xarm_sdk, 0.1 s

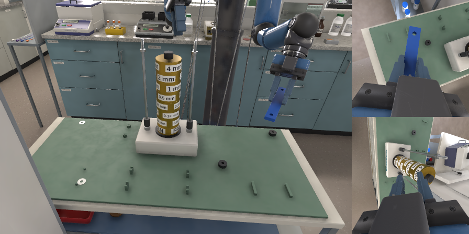R 541 63 384, 34 37 -87, 59 63 50, 30. L 531 400 231, 58 0 -82, 0 -100 0, 27. Base. Camera 1188 435 547, -72 -42 -56, -52 86 2
right.set_servo_cartesian([540.5, 62.7, 383.5, 150.2, -0.2, 137.0])
right.set_gripper_position(272)
left.set_servo_cartesian([531.3, 399.9, 230.9, -179.9, -35.1, -0.3])
left.set_gripper_position(243)
base.move(0.0, 0.0, 0.0)

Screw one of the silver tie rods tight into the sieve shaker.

right.set_servo_cartesian([573.1, 109.3, 401.6, 156.5, 9.3, 159.1])
left.set_servo_cartesian([531.1, 400.0, 231.1, -179.9, -35.2, -0.3])
left.set_gripper_position(0)
base.move(0.1, -0.1, 0.0)
